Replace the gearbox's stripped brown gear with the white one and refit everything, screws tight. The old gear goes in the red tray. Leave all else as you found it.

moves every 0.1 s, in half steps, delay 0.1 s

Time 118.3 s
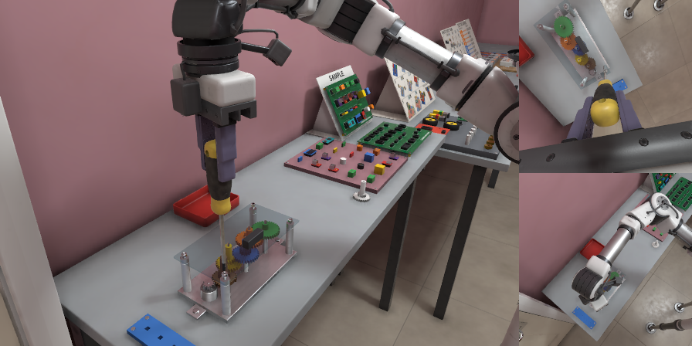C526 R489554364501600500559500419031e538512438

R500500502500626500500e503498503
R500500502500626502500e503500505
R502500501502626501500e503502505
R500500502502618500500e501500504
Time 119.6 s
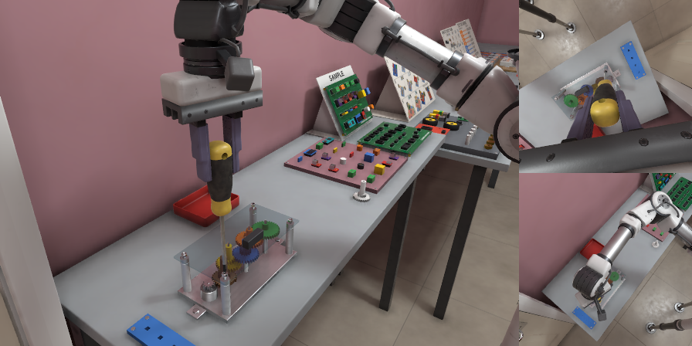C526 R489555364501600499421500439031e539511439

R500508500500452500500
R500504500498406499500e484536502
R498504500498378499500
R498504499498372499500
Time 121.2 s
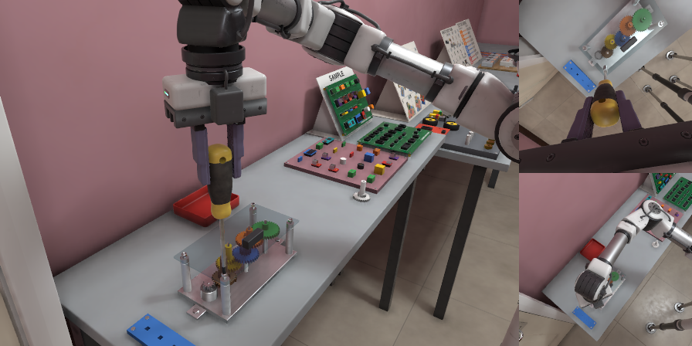C526 R489556364499600502584500554031e534522439

R500504502498372499500e502508508
R500504500498370499500e501502506
R500504502498372499500
R500504502498372499500e504500507
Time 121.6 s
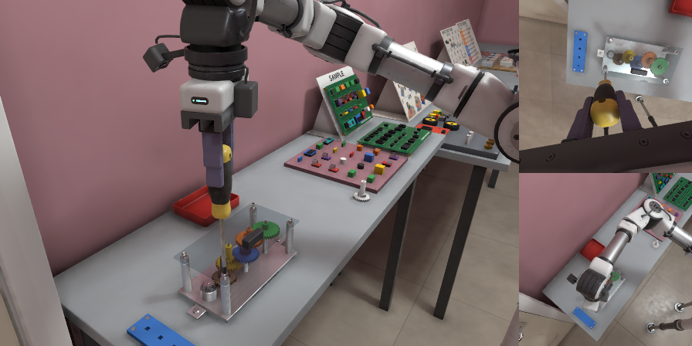C526 R490556364498600501512500599031e535521440

R500504502498372499500
R500504500500380498500e496514501
R500504500500420498500
R500504500500466498500
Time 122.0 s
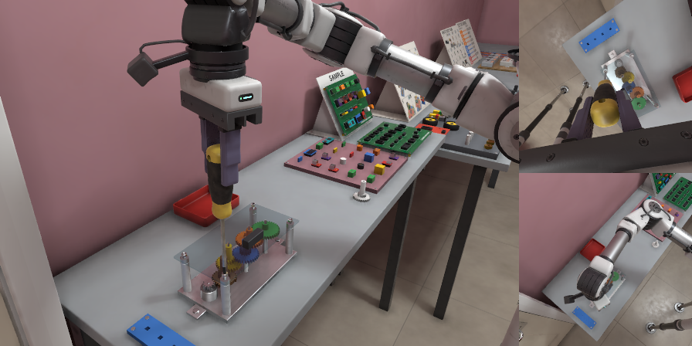C526 R490556364498600500435499576031e535523441

R500504500
hold
hold
R500496500500508498500
R500490500500522500500
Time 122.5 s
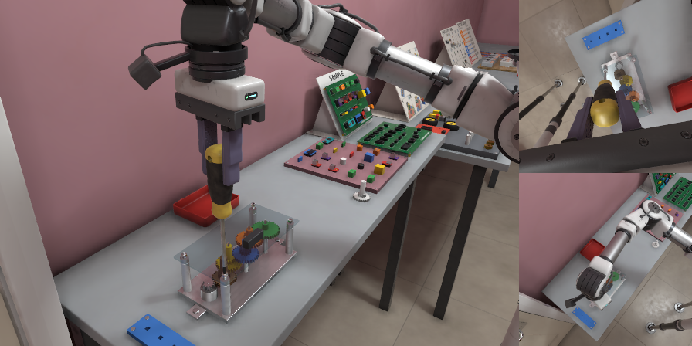C526 R490556364499600499430500571031e534524440

R500486500500558500500
R500488500500594500500
R496492501500616500500
R491496504500620502500
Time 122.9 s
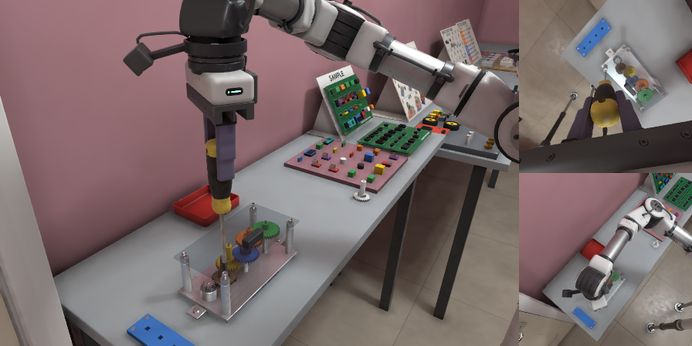C526 R489554365499600500469500595031e535520440

R489498505500620502500
R487500507500620500500
R485500508500620500500
R484500510500620500500e505484495
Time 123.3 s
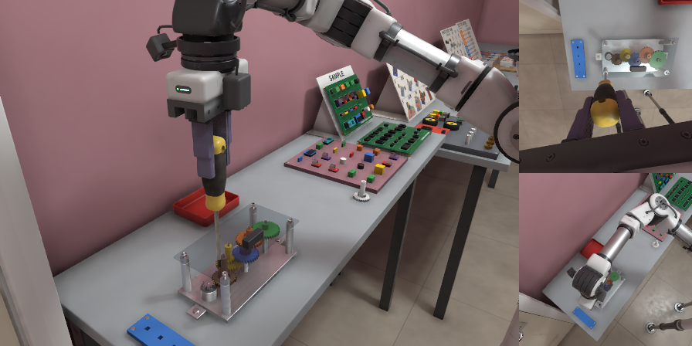C526 R488553365499600501540500592031e538514439

R484500510500620502500e503490495
R484500510500620502500e500492494
R482500511502620501500e497502495
R482498511502620500500e497500495
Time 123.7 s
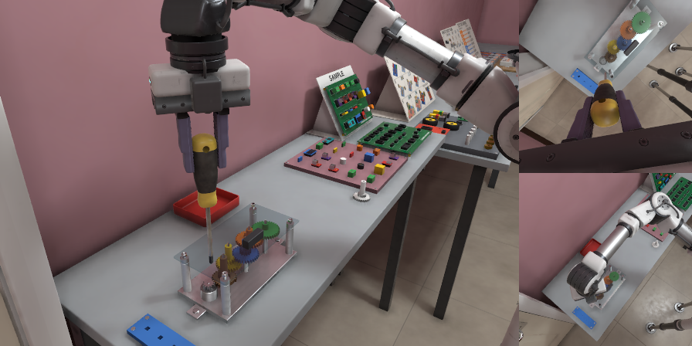C526 R484553367499600501595500532031e539511438

R483500513500620500500e497502497
R481498513500622502500e500500498
R483500515500622502500e502496500
R483500515502620500500e500498498
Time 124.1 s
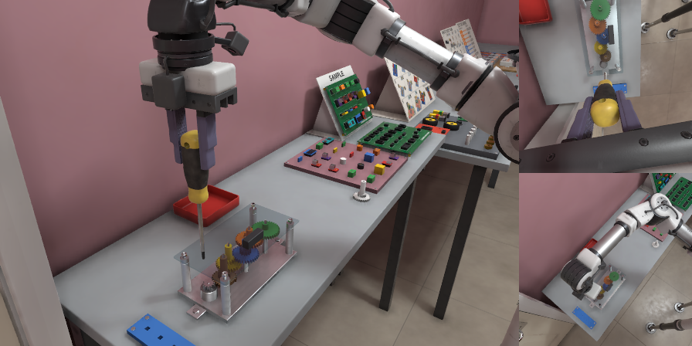C526 R480553370501600501582500443031e538511438

R483500515502620500500e498502500
R483502513502620500500e500498498
R483500515502620501500e498504500
R485498514502620501500e500502502
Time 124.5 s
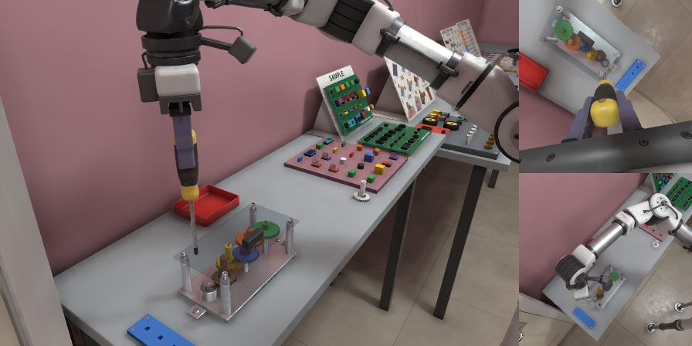C526 R477553373502600500523500403031e538511437

R486500512500622502500e503500503
R486500512500622502500e501502504
R490500511500620500500e500500502
R490500511500620500500e501502504
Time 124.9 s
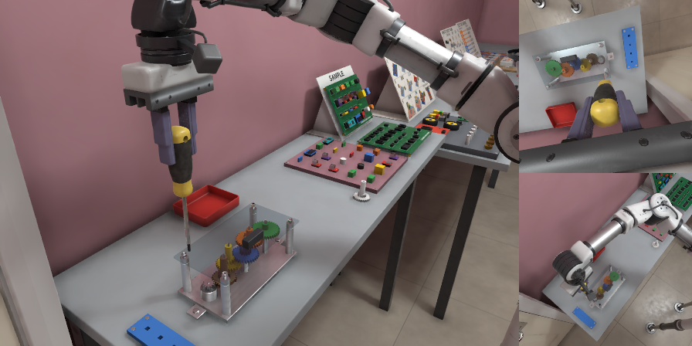C526 R474553375501600499435500424031e538511438

R492502508502620500500e500500500
R493504504502620500500e502496500
R497506503502620500500
R500506500502614501500
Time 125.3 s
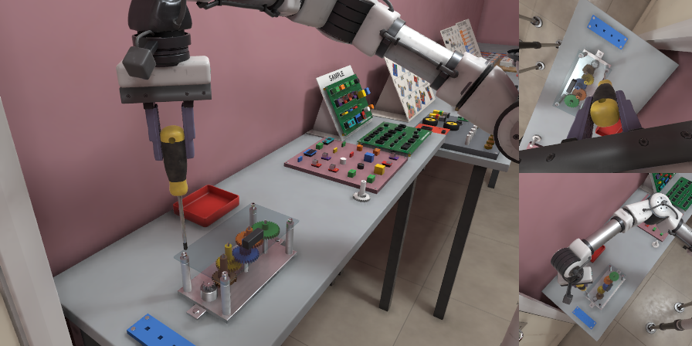C526 R472554377500600499400500496031e538511438

R502504501500576502500
R500502500
hold
hold
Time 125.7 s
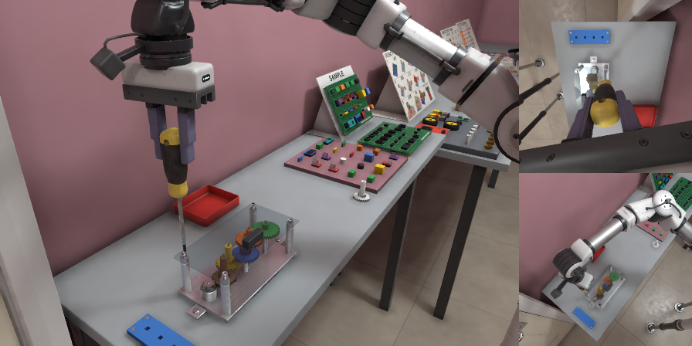C526 R472555377499600499408500539031e540508438

hold
R500502500
R498506499
R498510499
R500510498500494500500
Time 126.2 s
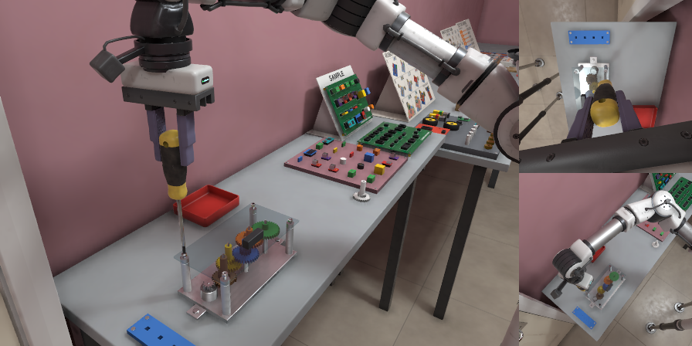C526 R472556377499600499408500539031e540508438

R500508500500452498500
R498508500498406499500
R498508500498380499500
R498508500498374499500
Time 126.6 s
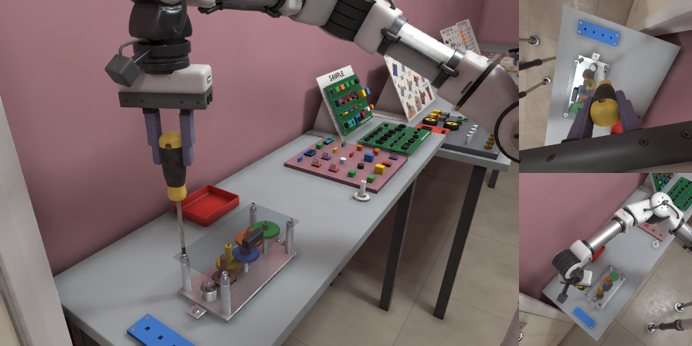C526 R472556377500600499400500499031e539510438

R498508499500372498500
R498508499500372498500
R498508499498372499500
R498506500498372499500
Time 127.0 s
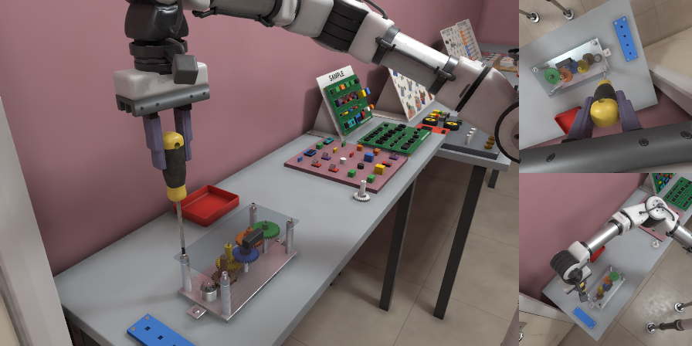C526 R471556376501600500436500423031e536516438

R498504500498372499500
R500504498498374500500e490528501
R500504498498374500500
R500504498498372500500
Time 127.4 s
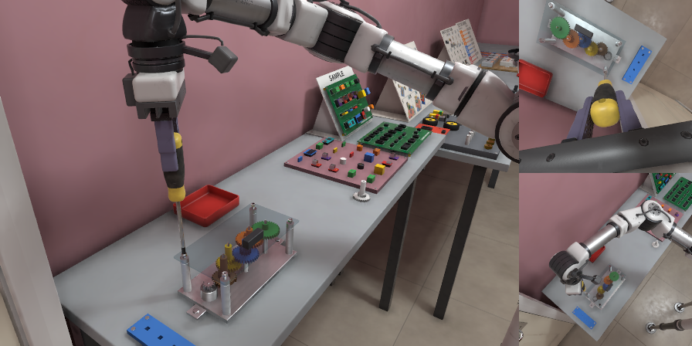C526 R471556376502600500517500402031e534520438

R500504498498372500500e500502502
R500504498498372500500
R500504498498374500500
R500504500498374500500
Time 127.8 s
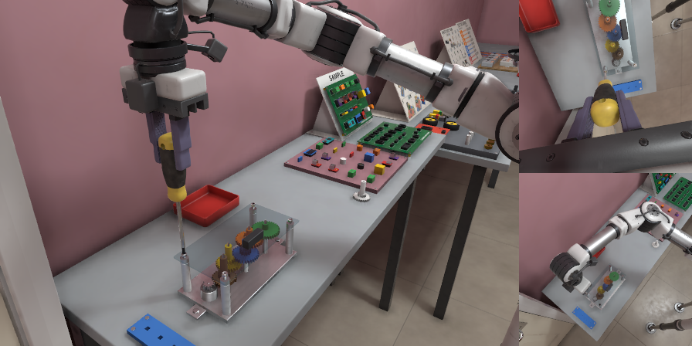C526 R472556376501600502587500450031e533522437

R500504500498372500500e506494507
R500504500498372500500
R500504500498374500500
R500504500498374500500
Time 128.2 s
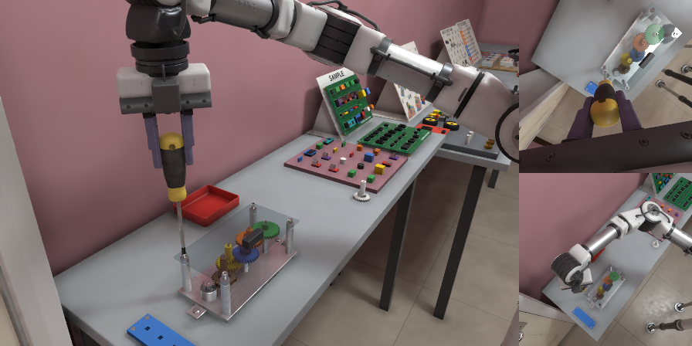C526 R472556376500600502594499534031e533522438

R500504500498372500500e506496509
R500504500496372501500e509488510
R498504500498374499500
R498504500498374499500
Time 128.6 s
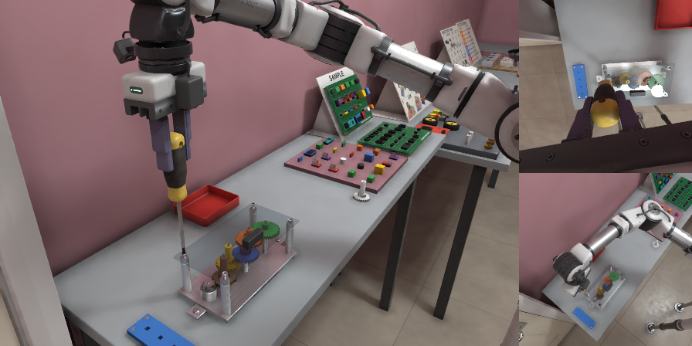C526 R472556376499600501534500594031e534522439

R498504500498374499500
R500504502496380501500
R500504500498422500500
R500504500498466500500
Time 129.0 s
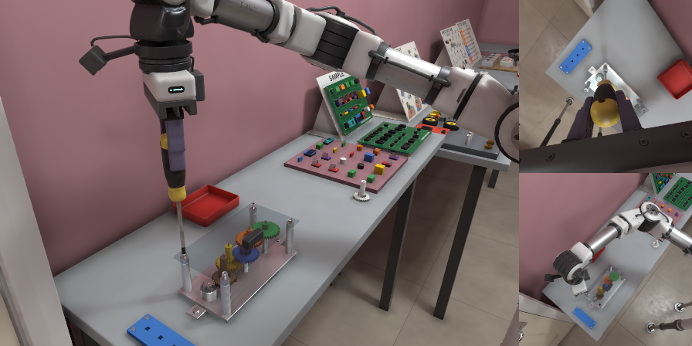C526 R472556377499600500453500589031e533525439

hold
hold
hold
R500496498500508500500
R500490498500520500500
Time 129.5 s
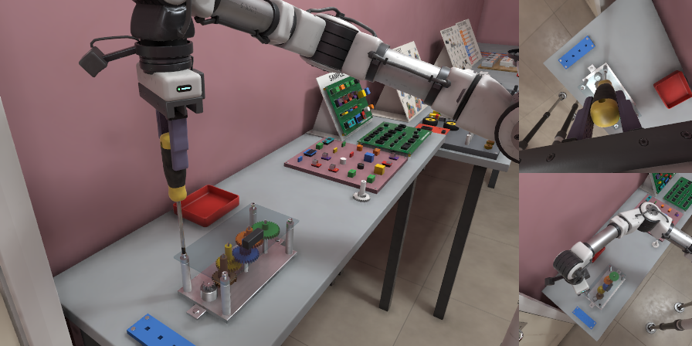C526 R472556377499600500448500585031e533525440

R500488498500558500500
R500492498500596500500
R500496498500620500500
R500498498500626502500
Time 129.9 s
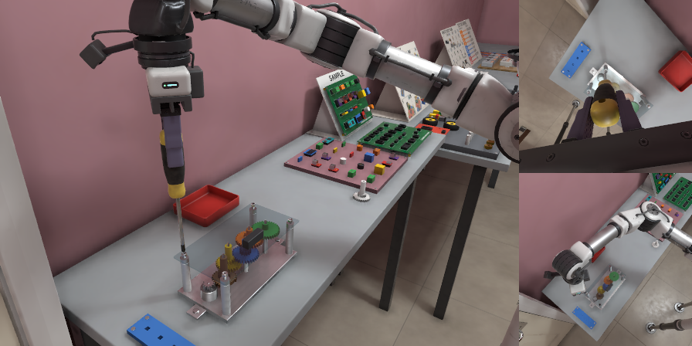C526 R472555376499600500481500598031e534523439

R500498498500626502500
R500498498500626500500
R498500499500626500500
R498500500502626500500
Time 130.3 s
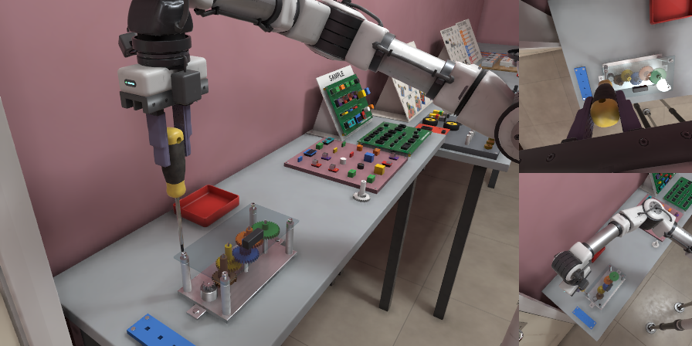C526 R472554376499600501563500578031e535519438

R498500500502626501500
R498498500500626502500
R498500500500626502500
R498500500500626500500
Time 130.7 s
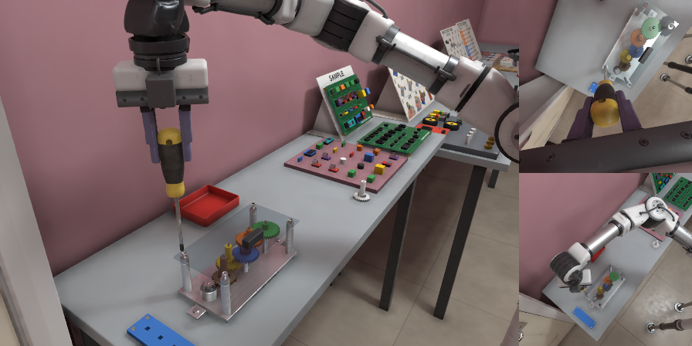C526 R471554376500600501600500502031e536514437

R498500500502626500500
R499498502502626500500e501494498
R500498502502626501500
R500500502500626502500e500508506
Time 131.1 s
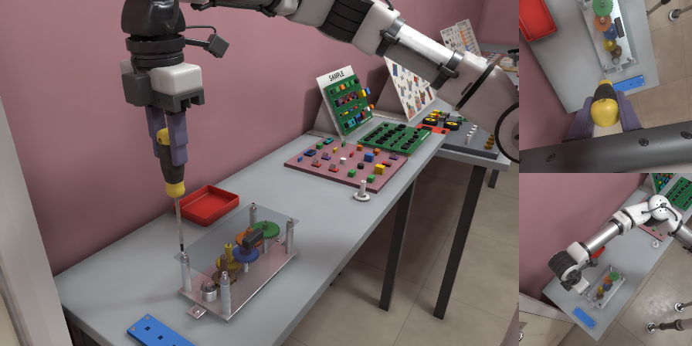C526 R471554376501600501566500425031e537511435

R500500502502626501500e499506502
R500500502500626500500
R500500502502626500500e500500502
R502498501500626500500
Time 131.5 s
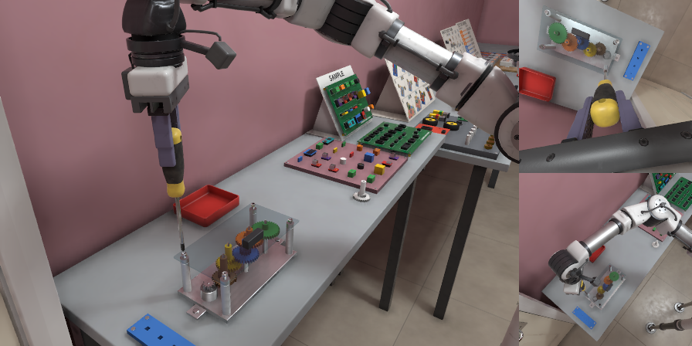C526 R471555377501600500486500401031e537511436

R502500501502626500500e500508506
R500498502502618501500e501504506
R500500500502578500500
R500500500500534500500
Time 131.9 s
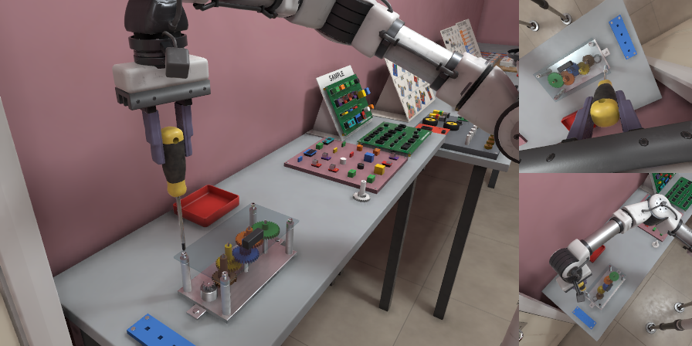C526 R472554377501600499416500446031e538512437

R500500500
hold
hold
R500502500
